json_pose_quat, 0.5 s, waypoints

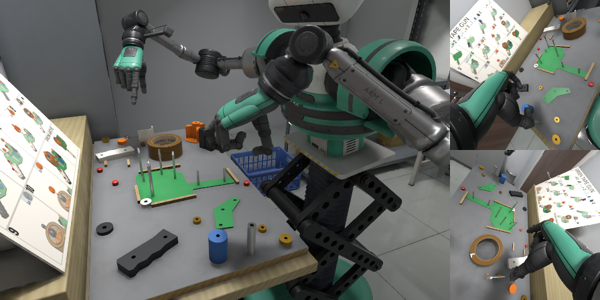R 515 -243 212, 1 0 -100, 37 93 0, 72, tips 15 -12 123, 16 106 124, 6 44 75, -10 40 66, -21 39 60. L 390 205 198, -3 -5 -100, -85 53 0, 30, tips 15 -16 107, 16 -79 108, 6 -43 74, -10 -40 66, -21 -39 60. Base. Camera 587 643 440, -33 -84 -43, -93 36 -1
{"right": {"position": [0.515, -0.243, 0.212], "rotation": [0.003, 0.188, 0.982, 0.000], "gripper": 0.072, "thumb": [0.015, -0.012, 0.123], "index": [0.016, 0.106, 0.124], "middle": [0.006, 0.044, 0.075], "ring": [-0.010, 0.040, 0.066], "little": [-0.021, 0.039, 0.060]}, "left": {"position": [0.390, 0.205, 0.198], "rotation": [0.025, 0.486, -0.873, 0.014], "gripper": 0.030, "thumb": [0.015, -0.016, 0.107], "index": [0.016, -0.079, 0.108], "middle": [0.006, -0.043, 0.074], "ring": [-0.010, -0.040, 0.066], "little": [-0.021, -0.039, 0.060]}, "base": [0.000, 0.000, 0.000]}

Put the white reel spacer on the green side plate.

{"right": {"position": [0.516, -0.243, 0.211], "rotation": [0.002, 0.188, 0.982, 0.001], "ring": [-0.010, 0.041, 0.067]}, "left": {"position": [0.510, 0.083, 0.094], "rotation": [0.078, 0.712, -0.693, 0.083], "gripper": 0.031, "thumb": [0.015, -0.015, 0.108], "ring": [-0.010, -0.040, 0.065], "little": [-0.022, -0.039, 0.059]}}
